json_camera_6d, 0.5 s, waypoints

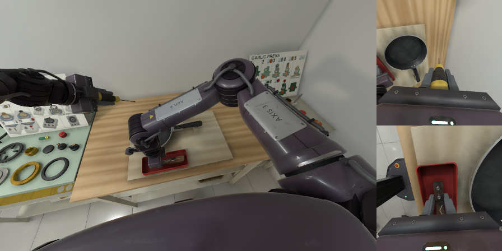R -141 177 605, 0 60 80, -21 -78 58, 24. L -303 -104 483, 29 -10 95, -14 -99 -6, 29. Base. Camera 633, 0 -60 -80
{"right": {"position": [-0.141, 0.177, 0.605], "rotation": [-0.978, 0.170, -0.125, -0.211, -0.783, 0.585], "gripper": 0.024}, "left": {"position": [-0.303, -0.104, 0.483], "rotation": [-0.947, 0.120, 0.299, -0.143, -0.988, -0.056], "gripper": 0.029}, "base": [0.000, 0.000, 0.000]}

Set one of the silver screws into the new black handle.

{"right": {"position": [-0.141, 0.177, 0.605], "rotation": [-0.978, 0.170, -0.124, -0.211, -0.783, 0.585], "gripper": 0.003}, "left": {"position": [-0.302, -0.104, 0.482], "rotation": [-0.947, 0.120, 0.299, -0.143, -0.988, -0.057], "gripper": 0.000}, "base": [0.000, 0.000, 0.000]}
